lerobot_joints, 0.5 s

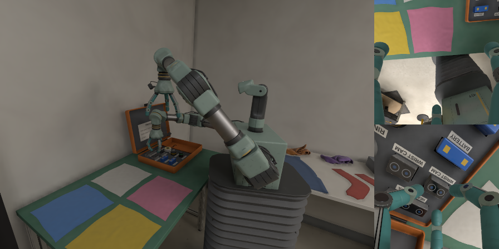R joints 89 38 -81 75 -133 120 102, 591 -278 107, 0 3 -100, 29 96 3, 45, tips 0 -30 146, 26 15 146, -27 16 146. L joints 139 4 -103 60 -94 136 -79, 450 5 443, 0 0 -100, 9 -100 0, 142, tips 0 82 147, 71 -41 147, -71 -41 147. Torso joints 332. Base. Camera 224 779 622, 14 -95 -28, -99 -16 4
{"right_j1.pos": 89.4, "right_j2.pos": 38.4, "right_j3.pos": -80.7, "right_j4.pos": 74.6, "right_j5.pos": -132.6, "right_j6.pos": 120.0, "right_j7.pos": 102.2, "right_grip.pos": 32, "right_thumb_x.pos": 0.0, "right_thumb_y.pos": -30.4, "right_thumb_z.pos": 146.4, "right_index_x.pos": 26.2, "right_index_y.pos": 14.8, "right_index_z.pos": 146.1, "right_middle_x.pos": -26.8, "right_middle_y.pos": 15.5, "right_middle_z.pos": 146.4, "left_j1.pos": 139.2, "left_j2.pos": 4.2, "left_j3.pos": -103.2, "left_j4.pos": 60.1, "left_j5.pos": -94.4, "left_j6.pos": 136.1, "left_j7.pos": -78.7, "left_grip.pos": 100, "left_thumb_x.pos": 0.0, "left_thumb_y.pos": 82.0, "left_thumb_z.pos": 146.6, "left_index_x.pos": 71.1, "left_index_y.pos": -41.0, "left_index_z.pos": 146.5, "left_middle_x.pos": -71.1, "left_middle_y.pos": -41.0, "left_middle_z.pos": 146.5, "t1.pos": 332.0, "forward.pos": 0.0, "left.pos": 0.0, "turn_left.pos": 0.0}

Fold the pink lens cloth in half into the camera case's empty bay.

{"right_j1.pos": 91.5, "right_j2.pos": 39.7, "right_j3.pos": -82.3, "right_j4.pos": 87.0, "right_j5.pos": -129.4, "right_j6.pos": 120.7, "right_j7.pos": 92.2, "right_grip.pos": 32, "right_thumb_x.pos": 0.0, "right_thumb_y.pos": -30.6, "right_thumb_z.pos": 146.5, "right_index_x.pos": 26.2, "right_index_y.pos": 15.1, "right_index_z.pos": 146.0, "right_middle_x.pos": -26.8, "right_middle_y.pos": 15.7, "right_middle_z.pos": 146.4, "left_j1.pos": 131.8, "left_j2.pos": 12.3, "left_j3.pos": -96.2, "left_j4.pos": 79.4, "left_j5.pos": -94.3, "left_j6.pos": 125.1, "left_j7.pos": -44.8, "left_grip.pos": 100, "left_thumb_x.pos": 0.0, "left_thumb_y.pos": 82.0, "left_thumb_z.pos": 146.6, "left_index_x.pos": 71.1, "left_index_y.pos": -41.0, "left_index_z.pos": 146.5, "left_middle_x.pos": -71.1, "left_middle_y.pos": -41.0, "left_middle_z.pos": 146.5, "t1.pos": 331.9, "forward.pos": 0.0, "left.pos": 0.0, "turn_left.pos": 0.0}
